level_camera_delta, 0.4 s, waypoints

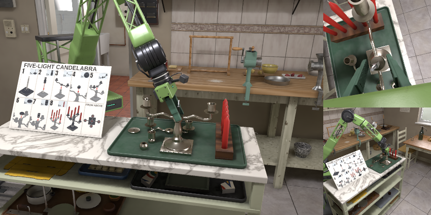R 69 381 951, 44 90 -8, -19 0 -98, 48. Base. Camera 511, 0 34 94, 100 -1 0

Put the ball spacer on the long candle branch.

R490481502500498500500 B500500500
